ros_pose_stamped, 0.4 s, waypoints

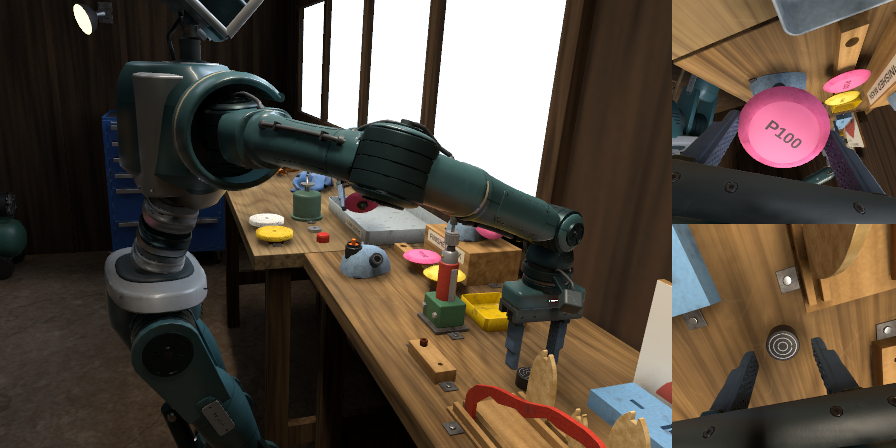R 423 -519 49, -1 -1 -100, -98 22 1, 58. L 475 122 135, -26 -75 -61, 77 -54 34, 89. Base. Camera -176 -1015 466, 43 85 -29, 90 -44 4
right_pose: {position: {x: 0.4234, y: -0.5188, z: 0.0489}, orientation: {x: 0.625, y: -0.780, z: 0.000, w: 0.005}}
right_gripper: {position: 0.0576}
left_pose: {position: {x: 0.4749, y: 0.1220, z: 0.1346}, orientation: {x: 0.828, y: 0.347, z: -0.293, w: 0.328}}
left_gripper: {position: 0.0891}
base: {forward: 0.0000, left: 0.0000, turn_left: 0.000}

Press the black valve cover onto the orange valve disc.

right_pose: {position: {x: 0.4244, y: -0.5188, z: 0.0364}, orientation: {x: 0.626, y: -0.780, z: 0.000, w: 0.005}}
left_pose: {position: {x: 0.4749, y: 0.1218, z: 0.1345}, orientation: {x: 0.828, y: 0.347, z: -0.293, w: 0.328}}
left_gripper: {position: 0.0793}
